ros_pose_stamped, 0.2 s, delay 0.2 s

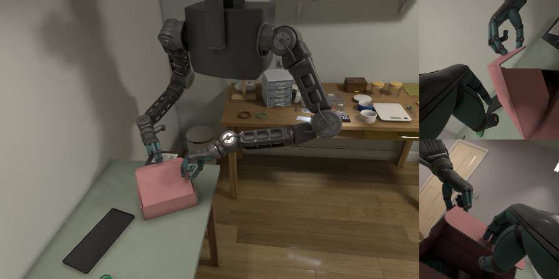R 348 -188 163, 46 49 -74, 50 54 67, 30, tips 15 24 124, 24 69 125, 7 69 125, -10 40 66. L 380 -20 160, 54 -21 -82, -33 84 -43, 9, tips 15 -30 124, 16 -64 125, 6 -44 74, -10 -40 66. Base. Camera 1095 532 925, -71 -43 -55, -47 88 -7
right_pose: {position: {x: 0.3475, y: -0.1884, z: 0.1632}, orientation: {x: 0.341, y: 0.868, z: 0.337, w: 0.131}}
right_gripper: {position: 0.0300}
right_thumb: {thumb_x: 0.0145, thumb_y: 0.0243, thumb_z: 0.1240}
right_index: {index_x: 0.0241, index_y: 0.0692, index_z: 0.1251}
right_middle: {middle_x: 0.0066, middle_y: 0.0694, middle_z: 0.1252}
right_ring: {ring_x: -0.0101, ring_y: 0.0399, ring_z: 0.0662}
left_pose: {position: {x: 0.3798, y: -0.0199, z: 0.1597}, orientation: {x: -0.227, y: 0.926, z: -0.173, w: 0.249}}
left_gripper: {position: 0.0089}
left_thumb: {thumb_x: 0.0153, thumb_y: -0.0298, thumb_z: 0.1241}
left_index: {index_x: 0.0155, index_y: -0.0639, index_z: 0.1252}
left_middle: {middle_x: 0.0065, middle_y: -0.0436, middle_z: 0.0740}
left_ring: {ring_x: -0.0100, ring_y: -0.0401, ring_z: 0.0658}
base: {forward: 0.0000, left: 0.0000, turn_left: 0.000}

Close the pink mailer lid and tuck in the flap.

right_pose: {position: {x: 0.3475, y: -0.1887, z: 0.1627}, orientation: {x: 0.341, y: 0.868, z: 0.336, w: 0.131}}
right_gripper: {position: 0.0297}
right_thumb: {thumb_x: 0.0146, thumb_y: 0.0244, thumb_z: 0.1240}
right_index: {index_x: 0.0241, index_y: 0.0693, index_z: 0.1251}
right_middle: {middle_x: 0.0058, middle_y: 0.0694, middle_z: 0.1254}
right_ring: {ring_x: -0.0101, ring_y: 0.0399, ring_z: 0.0663}
left_pose: {position: {x: 0.4271, y: -0.0857, z: 0.1608}, orientation: {x: -0.240, y: 0.929, z: -0.229, w: 0.164}}
left_gripper: {position: 0.0087}
left_thumb: {thumb_x: 0.0153, thumb_y: -0.0299, thumb_z: 0.1241}
left_index: {index_x: 0.0154, index_y: -0.0637, index_z: 0.1252}
left_middle: {middle_x: 0.0063, middle_y: -0.0430, middle_z: 0.0733}
left_ring: {ring_x: -0.0099, ring_y: -0.0401, ring_z: 0.0659}
base: {forward: 0.0001, left: 0.0000, turn_left: 0.000}
